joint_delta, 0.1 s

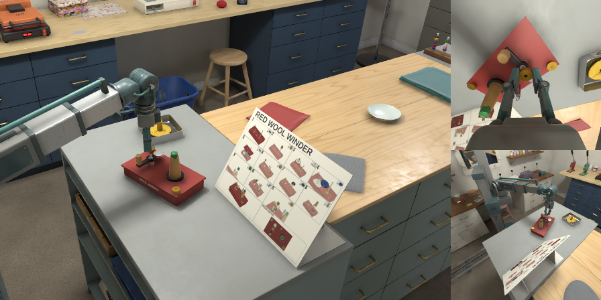R joints 58 99 114 114 0 -99 -147, 410 -576 122, 1 1 -100, 100 -3 1, 24. Torso joints 635. Base. Camera -911 -515 986, 80 -20 -56, -22 -98 4

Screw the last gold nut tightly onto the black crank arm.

R507497501501495502437491 B500500500
